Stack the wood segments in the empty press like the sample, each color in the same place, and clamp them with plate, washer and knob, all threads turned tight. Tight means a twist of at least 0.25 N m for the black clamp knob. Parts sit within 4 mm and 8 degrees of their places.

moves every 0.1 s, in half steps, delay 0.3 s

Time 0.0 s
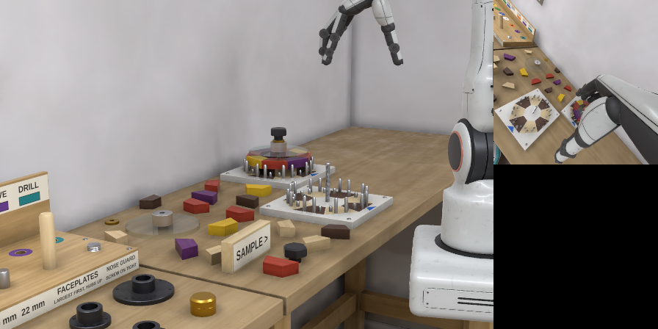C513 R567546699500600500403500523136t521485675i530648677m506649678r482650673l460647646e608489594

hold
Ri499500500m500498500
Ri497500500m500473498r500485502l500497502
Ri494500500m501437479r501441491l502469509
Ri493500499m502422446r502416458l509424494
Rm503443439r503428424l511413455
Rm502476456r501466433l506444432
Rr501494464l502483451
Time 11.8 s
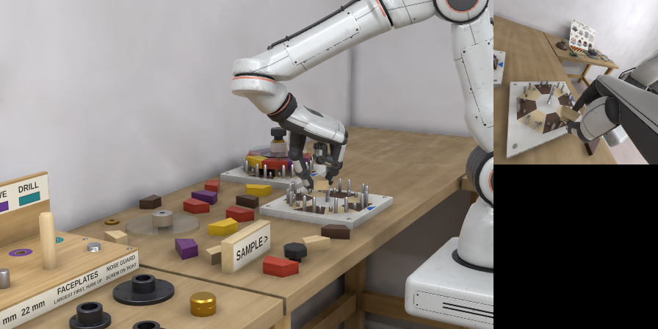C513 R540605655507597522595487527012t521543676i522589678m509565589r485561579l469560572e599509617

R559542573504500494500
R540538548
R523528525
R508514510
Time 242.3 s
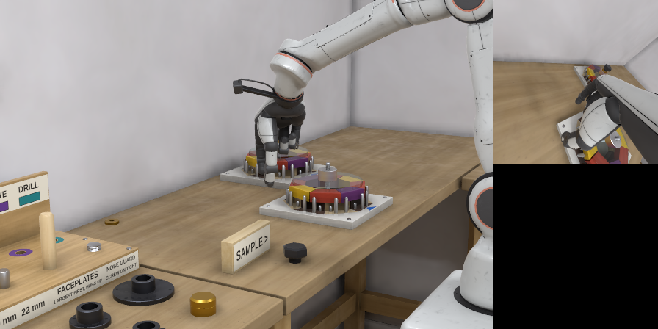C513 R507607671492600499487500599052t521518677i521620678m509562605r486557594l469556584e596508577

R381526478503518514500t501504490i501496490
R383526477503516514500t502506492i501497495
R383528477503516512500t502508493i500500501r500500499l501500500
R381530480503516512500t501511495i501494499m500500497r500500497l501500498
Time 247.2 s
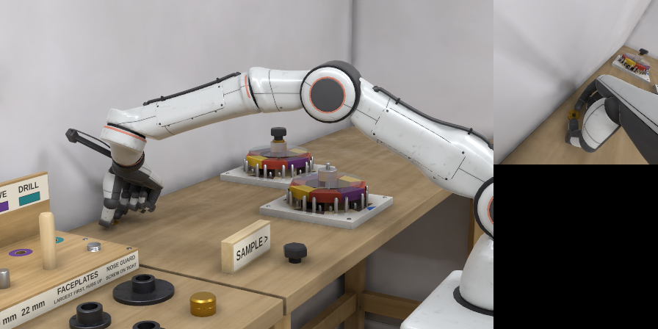C513 R426631655470595509524498597011t524542655i525587658m509561594r486558584l470558576e539549587

R502494500
R502486500m500502498r499502499l500501499
R502476500
R504470500
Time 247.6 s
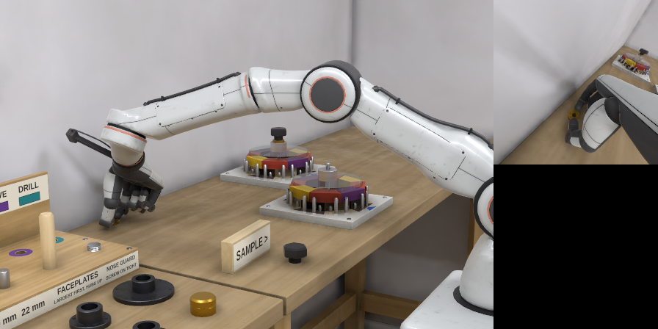C513 R426632656471595509524498597012t524542655i525587657m509563590r486559581l469559573e539549587

R514462503498498498500
R532454506496496494500
R559448513487492489500t501510496i502491496r500501499
R585444520477486481500
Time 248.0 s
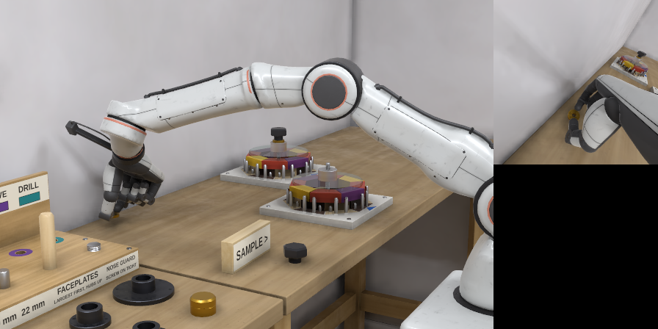C513 R426627656471595509524498597012t524542655i525587657m509564589r486560580l469560572e539548587

R601444527471478477500t501511496i502489495
R609448529467472478500t501513495i502488494
R614454531465468484500t501515494i502486493
R615460529463464490500t502516493i503485492
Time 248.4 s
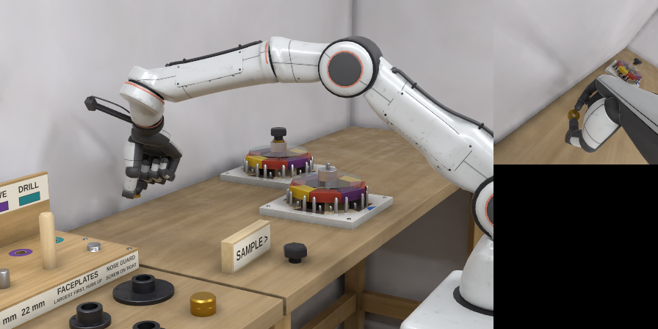C513 R440616659481598497516507598012t524542655i525587657m509564589r486561579l469560572e547539589

R619464528466460496500t502518492i503483491
R619468528470460505500
R621472526477460513500
R623474524485460519500
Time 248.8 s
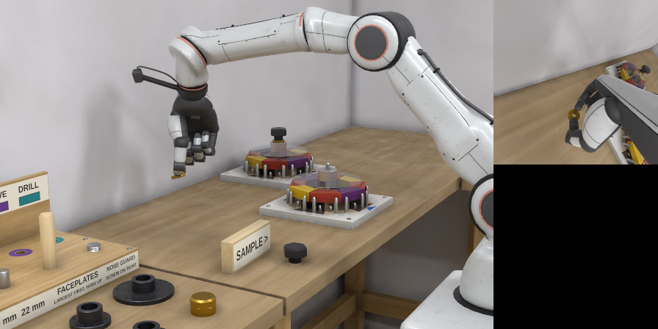C513 R466607664496595469493530595012t524542655i525587657m509564589r486561579l469560572e561528595

R623478522493462524500
R625480520501466528500
R627482518509470528500
R629486518517474527500
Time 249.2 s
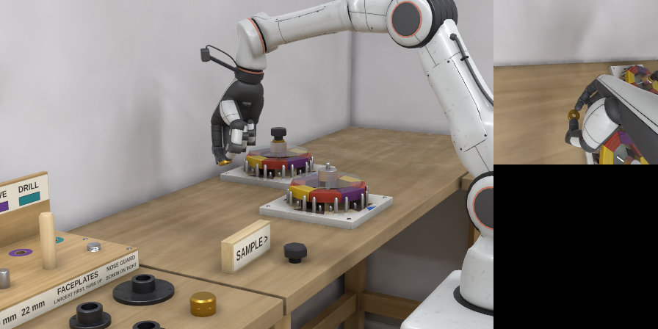C513 R492601669498589455461541583012t524542655i525587657m509564589r486561579l469560572e579519598

R625492516521478525500
R625498514525482523500
R619502512527488517500
R605506511525492513500
